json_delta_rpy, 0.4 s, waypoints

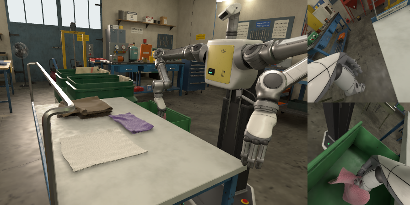R 340 -337 737, 7 -42 -90, -15 89 -43, 0, tips 18 47 133, 21 63 136, 5 61 135, -11 55 131. L 474 590 922, -14 -10 -98, -81 -55 17, 31, tips 15 -27 134, 25 -74 136, 7 -75 136, -11 -75 132. Base. Camera 977 976 1236, -40 -88 -26, -92 40 4

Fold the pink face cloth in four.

{"right": {"position": {"x": -3.8, "y": 21.9, "z": -4.2}, "rotation": {"roll": -2.5, "pitch": -0.5, "yaw": 0.0}, "thumb": {"thumb_x": 3.6, "thumb_y": 32.9, "thumb_z": -18.1}, "index": {"index_x": 0.9, "index_y": -23.6, "index_z": -10.7}, "middle": {"middle_x": 0.6, "middle_y": -11.5, "middle_z": -6.1}, "ring": {"ring_x": 0.0, "ring_y": 0.3, "ring_z": 0.0}}, "left": {"position": {"x": 0.0, "y": 0.1, "z": -0.1}, "thumb": {"thumb_x": 0.0, "thumb_y": 0.1, "thumb_z": 0.0}, "index": {"index_x": 0.0, "index_y": -0.2, "index_z": 0.0}, "middle": {"middle_x": 0.0, "middle_y": 0.6, "middle_z": 0.2}, "ring": {"ring_x": 0.0, "ring_y": -0.1, "ring_z": 0.0}}, "base": {"forward": 0.0, "left": -0.1, "turn_left": 0.0}}
